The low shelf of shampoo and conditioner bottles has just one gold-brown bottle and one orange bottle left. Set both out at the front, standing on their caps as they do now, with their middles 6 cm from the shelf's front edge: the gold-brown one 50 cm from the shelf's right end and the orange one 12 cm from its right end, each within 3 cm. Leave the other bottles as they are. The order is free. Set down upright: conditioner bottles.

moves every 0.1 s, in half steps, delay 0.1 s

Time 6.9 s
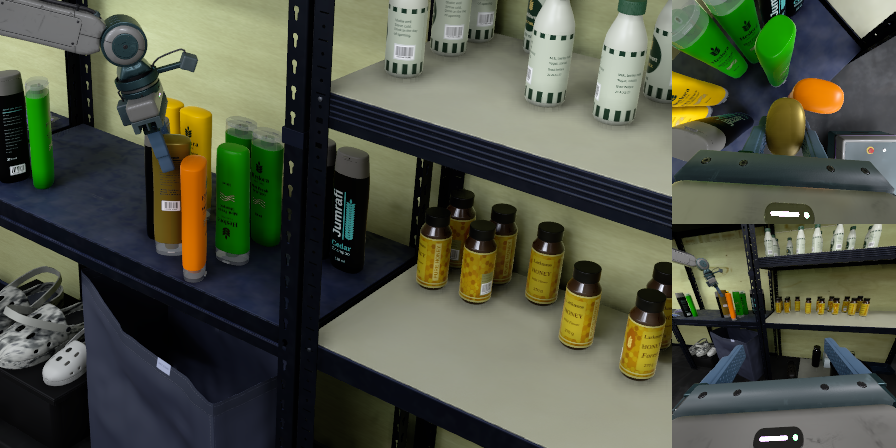C527 R470686439539507592592495461110e375631395 L441691669532595502508500400040e342610640

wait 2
L484494504501492497500
L470494511501482497500
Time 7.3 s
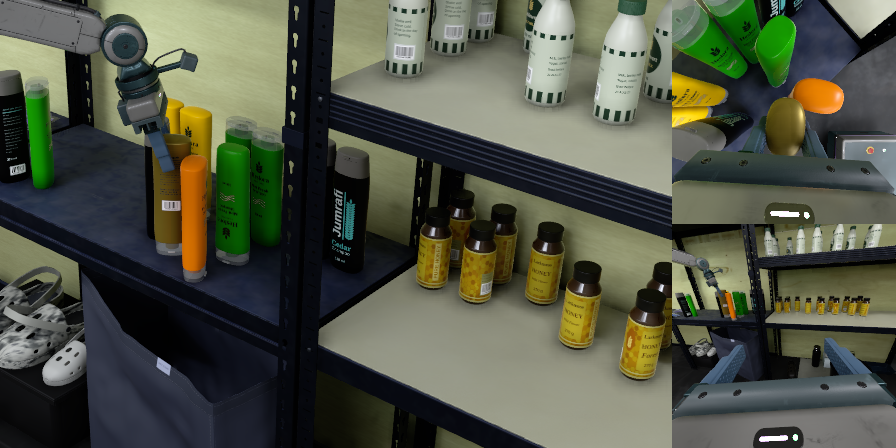C527 R471686439539507592592495461110e375631395 L441691669532595502508500400040e342610640

L451496518501470497500
L437496525500458500500
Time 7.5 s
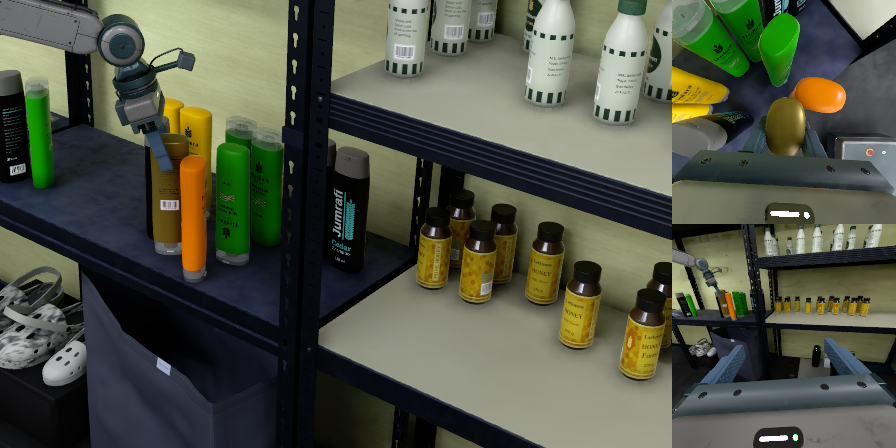C527 R471686439539507592592495461110e375631395 L439691670532595504512500401040e340609641

L424496530500448500500
L415494536500440500500
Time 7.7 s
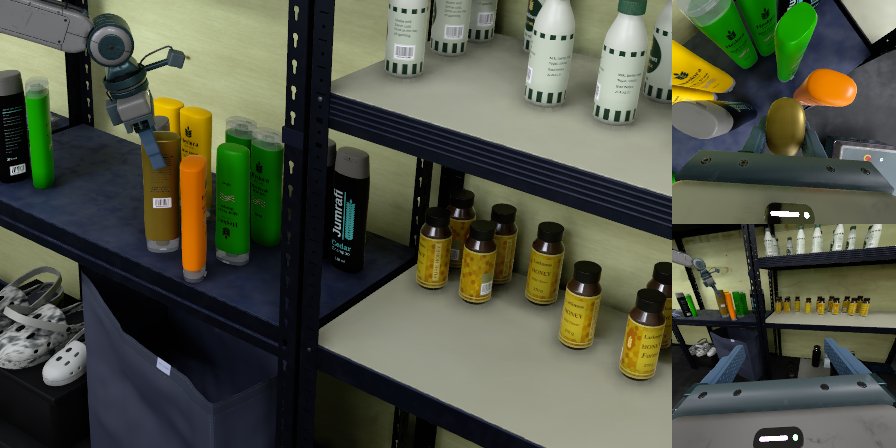C527 R471686439539507592592495461110e375631395 L435691672532594507522500403040e337606642

L414494543500434500500
L416494548500432500500
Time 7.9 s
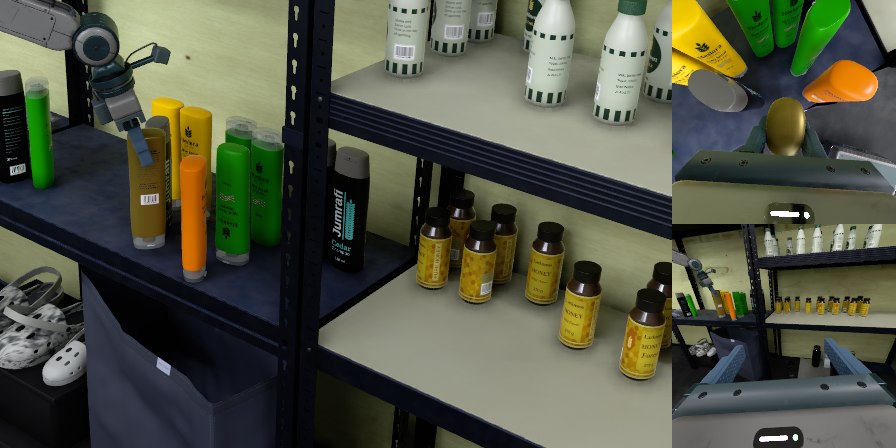C527 R470686439539507592592495461110e375631395 L428691674530595512538500407040e332601645

L425496560500430500500
L434496569500430500500
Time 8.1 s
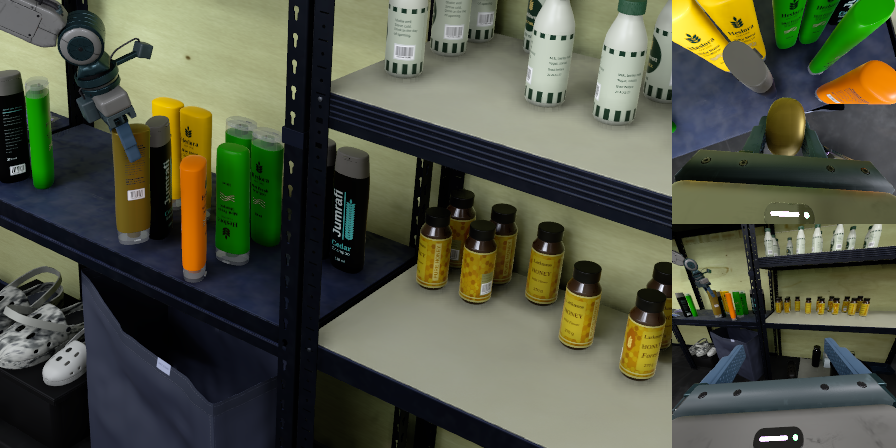C527 R470686438539507592592495461110e375631395 L421691678527595518555500416040e329596647

L444496578502430499500
L450496582502432499500
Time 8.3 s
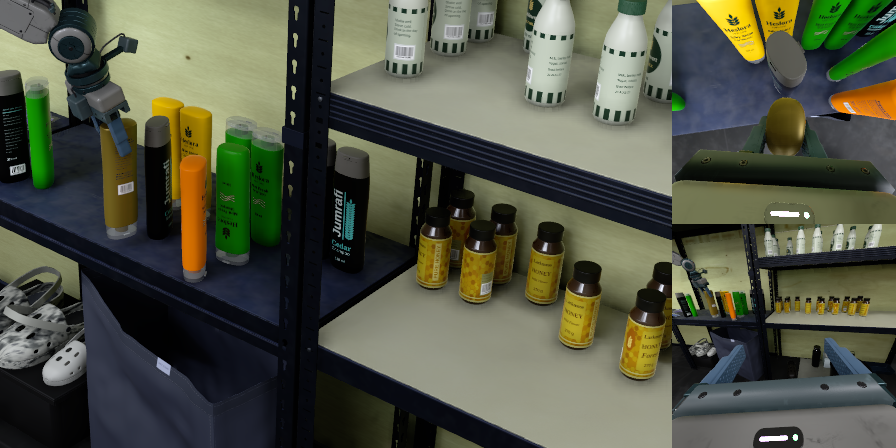C527 R470686438539507592592495461110e375631395 L416691684523595523570500429040e328593648

L457500579502438499500
L464506569500446500500
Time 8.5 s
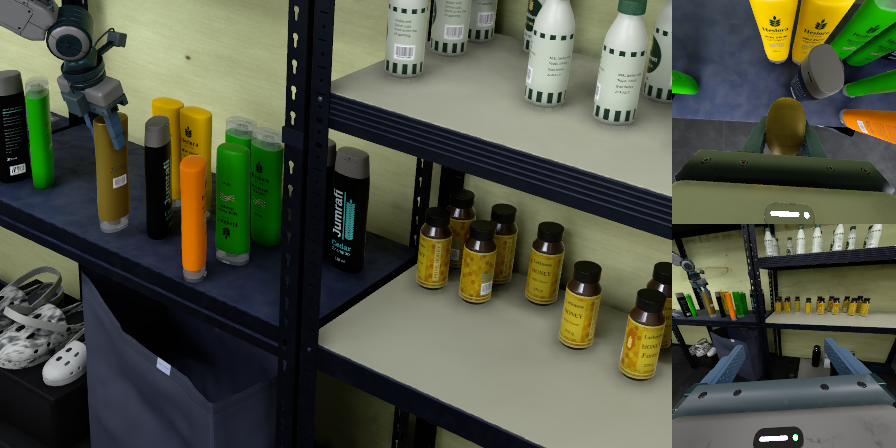C527 R471686439539507592592495461110e375631395 L411692691518595527583500444040e329592649

L472516553500458500500
L481522536500468500500
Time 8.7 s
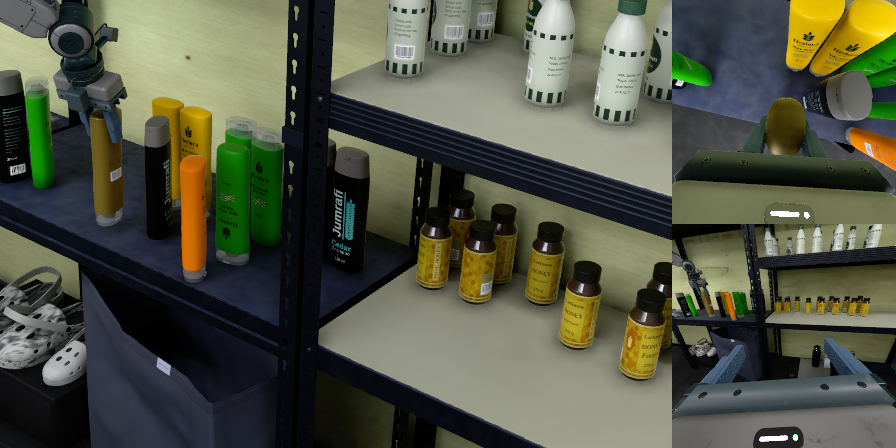C527 R471686439539507592592495461110e375631395 L408692697513595529591500458040e330592650

L487524521
L492522508
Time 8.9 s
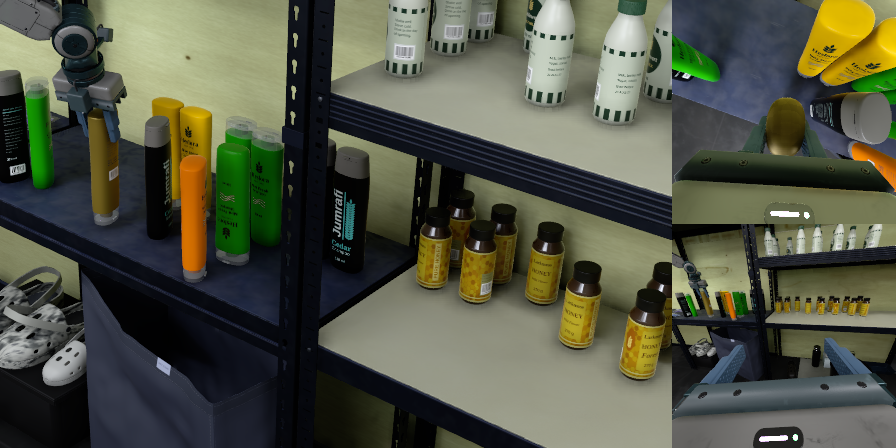C527 R471686439539507592592495461110e375631395 L406694701510595530595500468040e332595648

L498512501
L499504498
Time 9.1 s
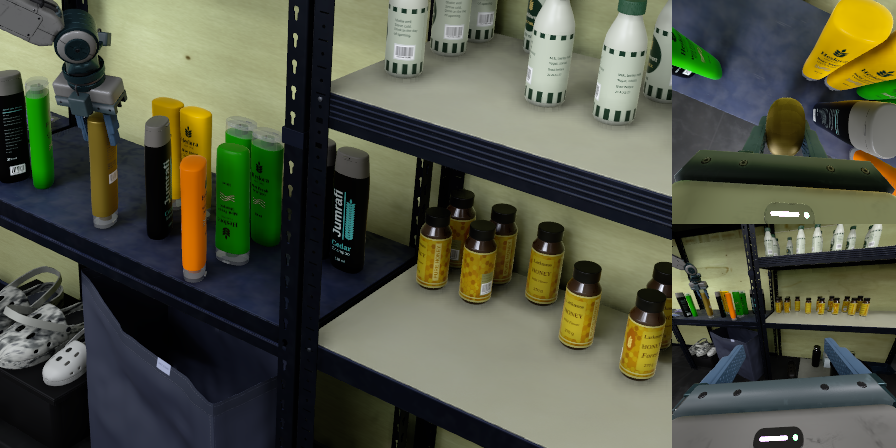C527 R471686439539507592592495461110e375631395 L406697702509595531596500471040e333598647

hold
L499500498499500498500
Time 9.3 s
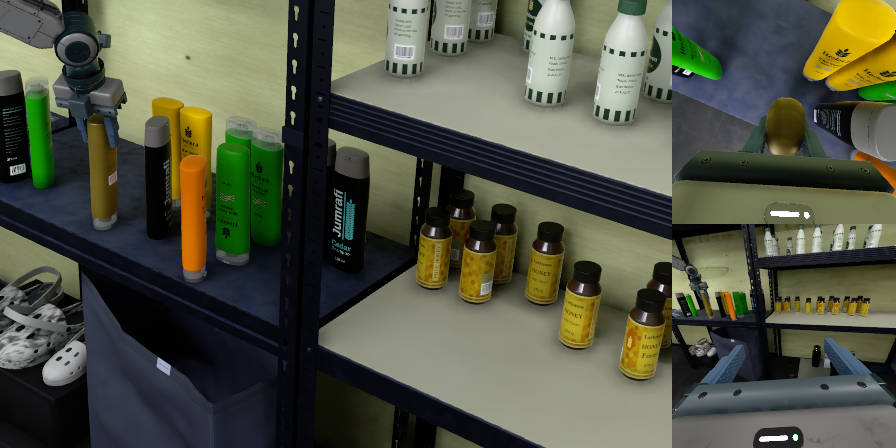C527 R470686438539507592592495461110e375631395 L406697702509595531596501471040e333599647

hold
hold
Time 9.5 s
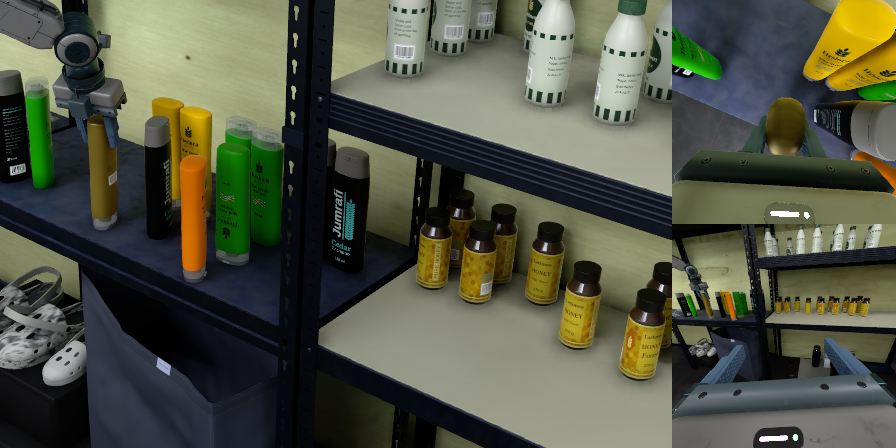C527 R470686438539507592592495461110e375631395 L406697702509594531596501471040e333599646

L499502498499500498527
hold
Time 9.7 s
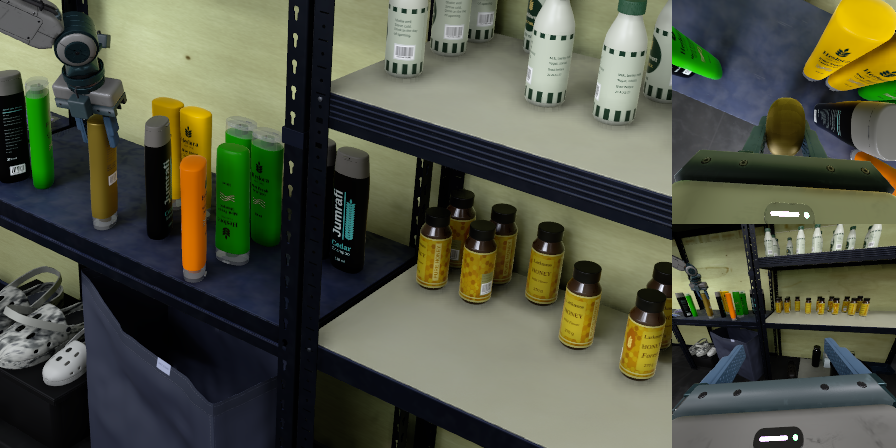C527 R470686438539507592592495461110e375631395 L406697702509595531596500471040e333599647

hold
hold
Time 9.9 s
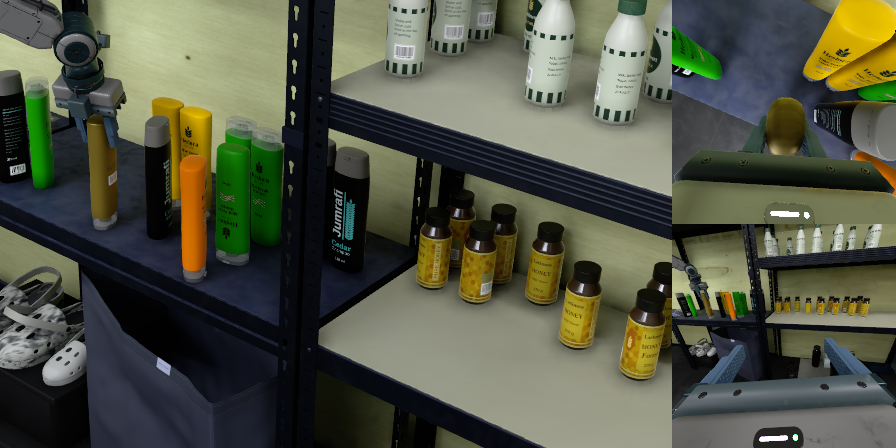C527 R470686438539507592592495461110e375631395 L406697702509594531596500471040e333599647

hold
L500500500
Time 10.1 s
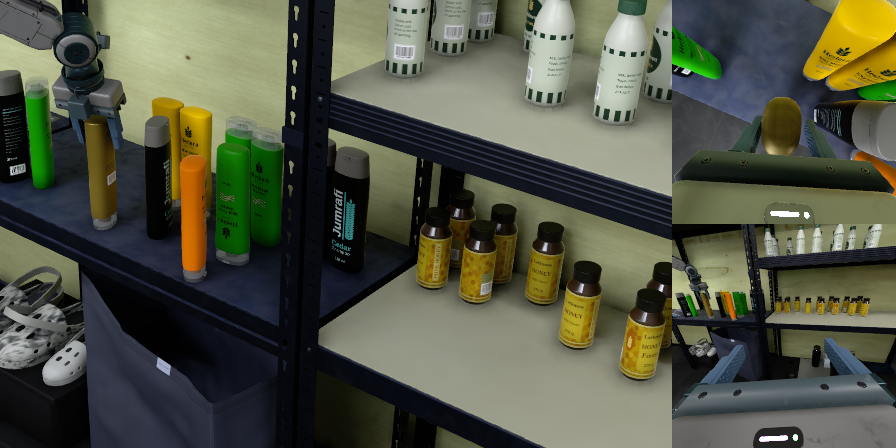C527 R470686438539507592592495461110e375631395 L406698702509595531596500471067e333599646

hold
hold
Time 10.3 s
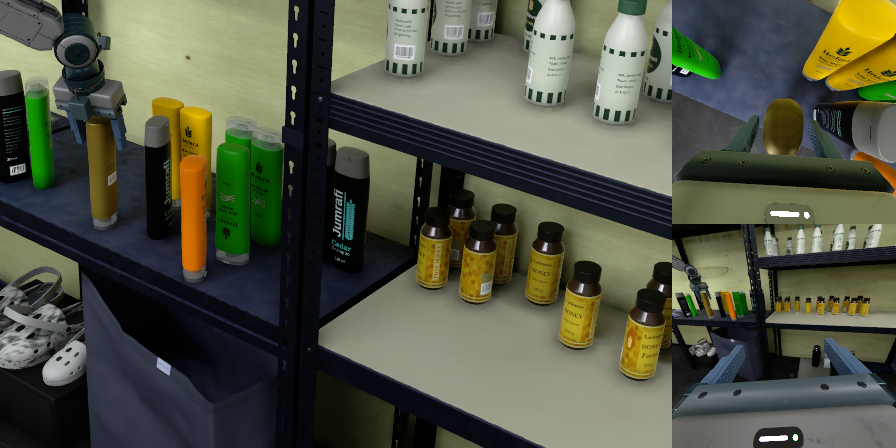C527 R471686439539507592592495461110e375631395 L406698702510595531596500471067e333599646

L498486494
L496470491
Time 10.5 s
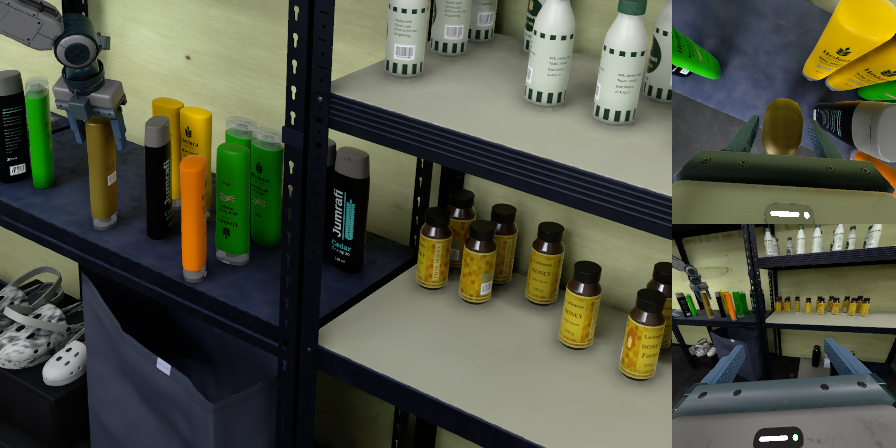C527 R470686438539507592592495461110e375631395 L406698702510595531596500471067e333599646

L493446483
L490424476
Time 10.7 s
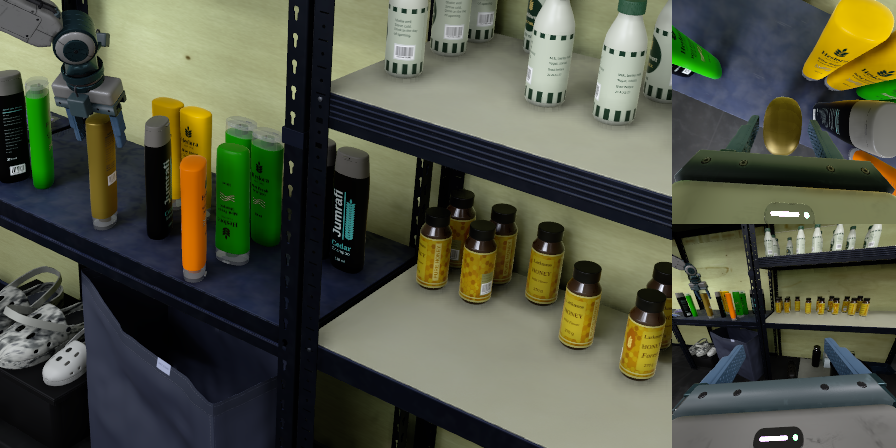C527 R471686438539507592592495461110e375631395 L406696701510595531596500471067e333598647

L499408461498508501500
L516406445497522503500
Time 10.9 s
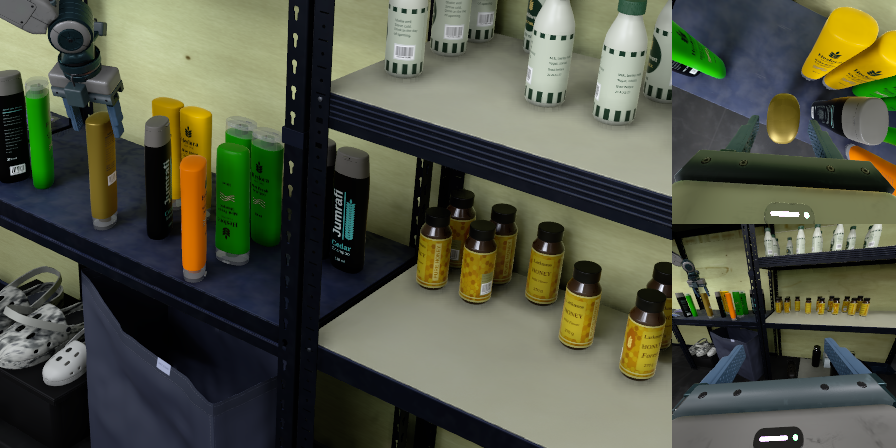C527 R470686439539507592592495461110e375631395 L405690700510594531596500471067e330591651

L541422428493542505526
L566450420492560506500
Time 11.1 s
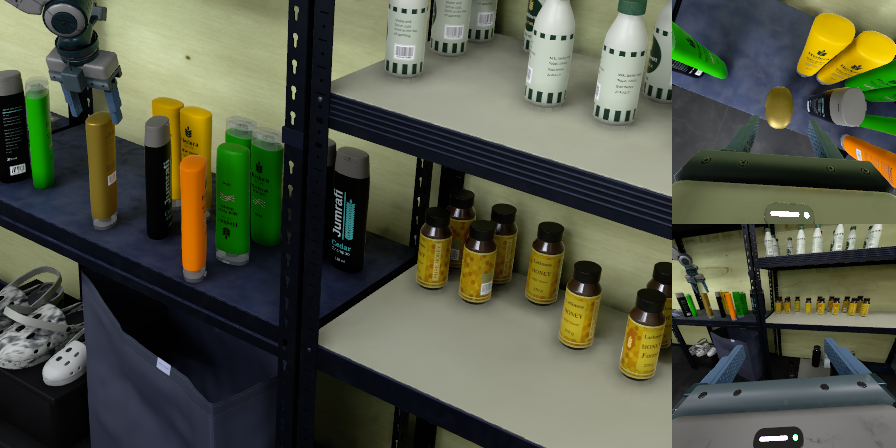C527 R470686439539507592592495461110e375631395 L406682696511595530594500465067e330579656

L580476418492574506500
L588492420493580505500
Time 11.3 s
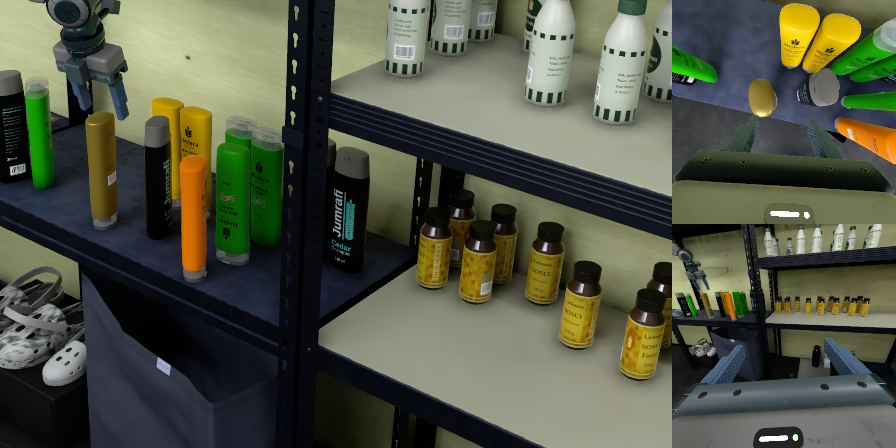C527 R470686438539507592592495461110e375631395 L412678689514596526586501450077e332573659

R497498499 L590498421494582502500
L591500422497582499500
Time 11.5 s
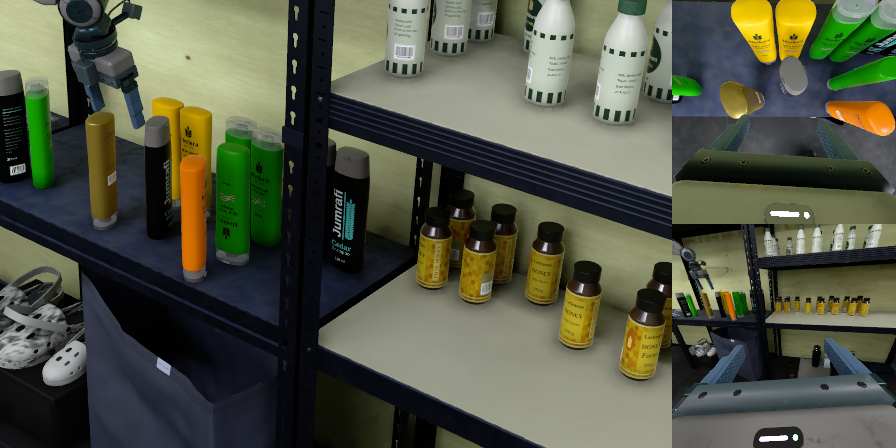C527 R471686438539507592592495461110e375631395 L419678683518596520573501431093e332578657

L591500422498582496500
L591500422500582494500
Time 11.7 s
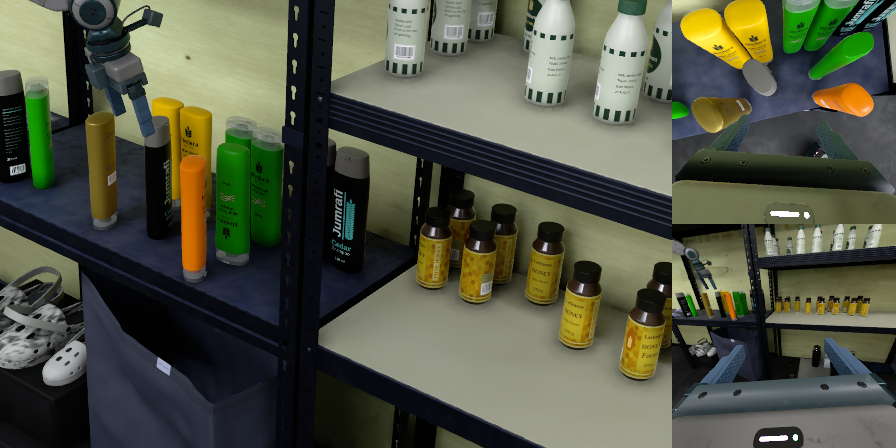C527 R470686439539507592592495461110e375631395 L427678676522596514555500416093e333586654

L588498426501578493500
L581498431503572492500
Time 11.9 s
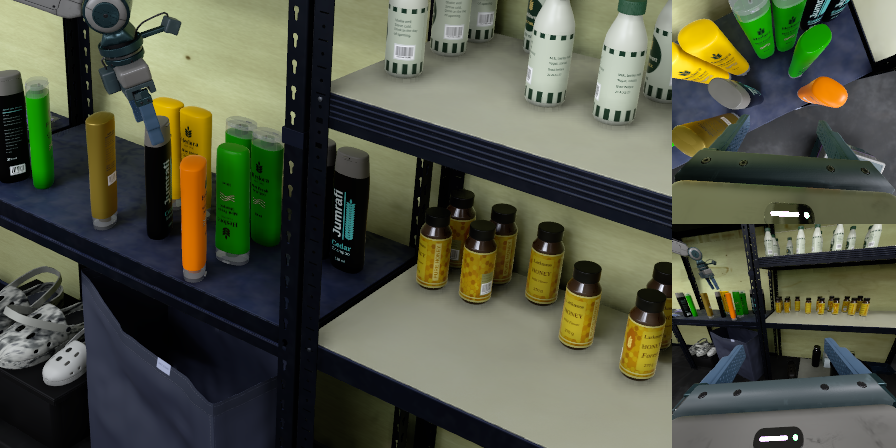C527 R470686438539507592592495461110e375631395 L434678670526596509534499406093e335594650

L566498441503562492500
L552498454503548492500
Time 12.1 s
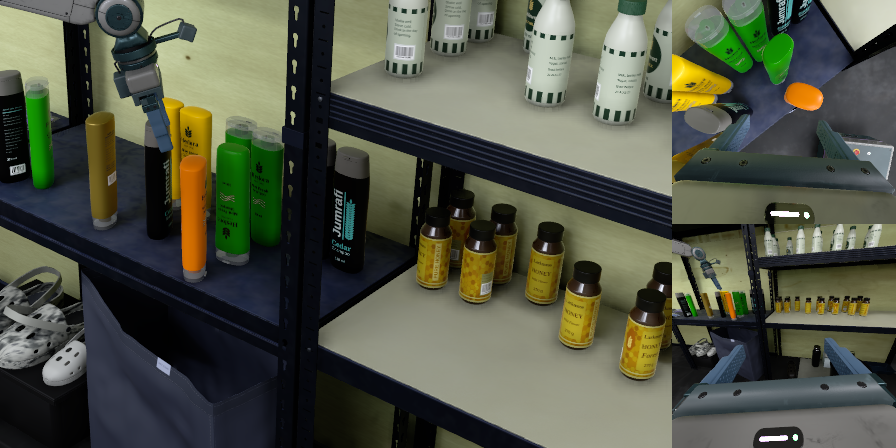C527 R470686438539507592592495461110e375631395 L441679665529596504515499401093e338601647

L534498468502534495500
hold
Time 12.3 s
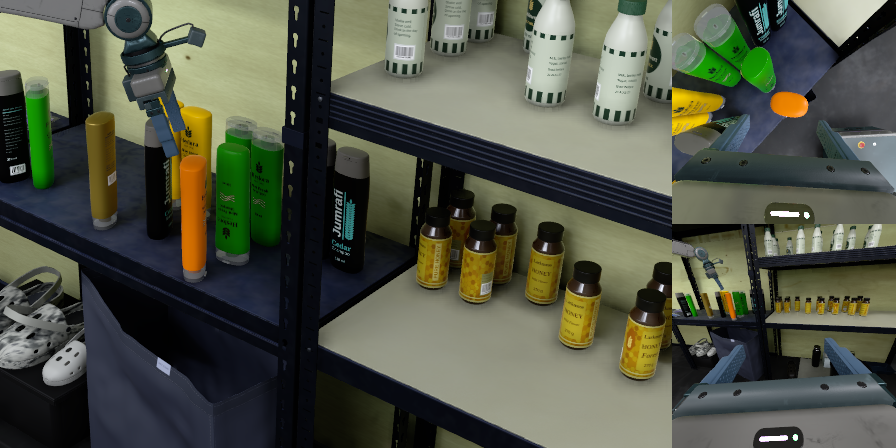C527 R470686438539507592592495461110e375631395 L445679661532595500501500400093e341605644

hold
hold
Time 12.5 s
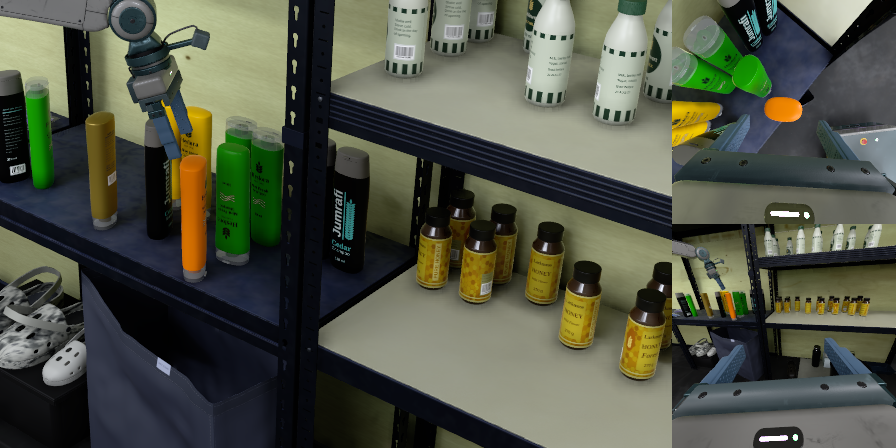C527 R470686438539507592592495461110e375631395 L447679660532595499496500400093e342607643

L499498498
hold
L499500498
L504514498
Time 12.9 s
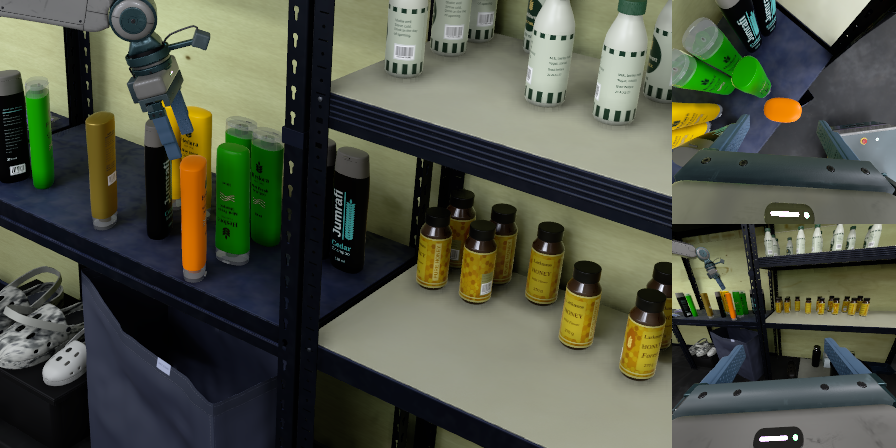C527 R470686438539507592592495461110e375631395 L447679660532595499496500400093e342607643

L509532501499500498500
L515552500
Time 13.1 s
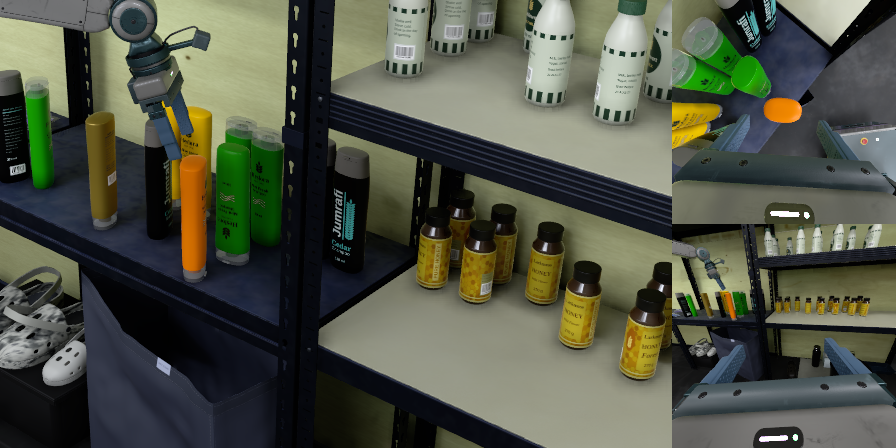C527 R470686438539507592592495461110e375631395 L447679660532595499496500400093e343608642

L522564500
L523568499
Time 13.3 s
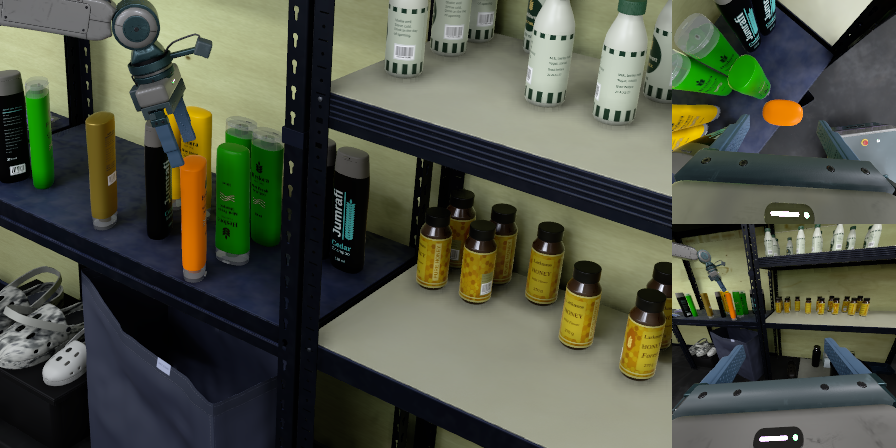C527 R470686438539507592592495461110e375631395 L448683660533594498496500400093e344611640

L523564497
L516552497
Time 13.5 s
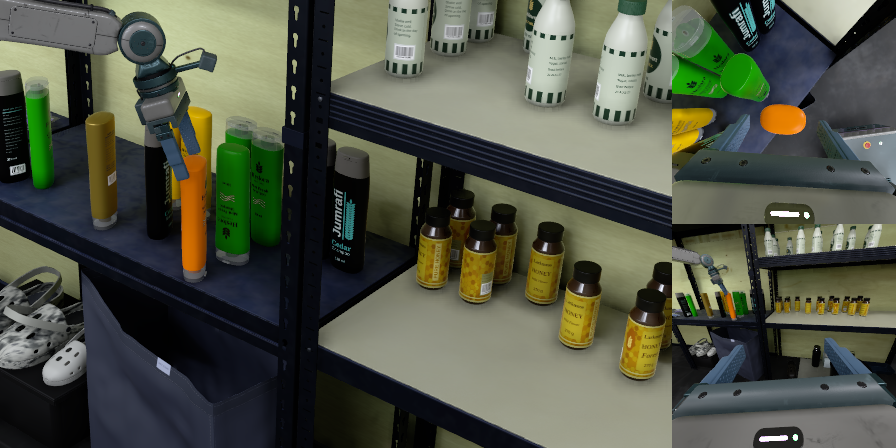C527 R470686438539507592592495461110e375631395 L450689660533594498496500400093e348616636

L512538497500500500463
L508522499
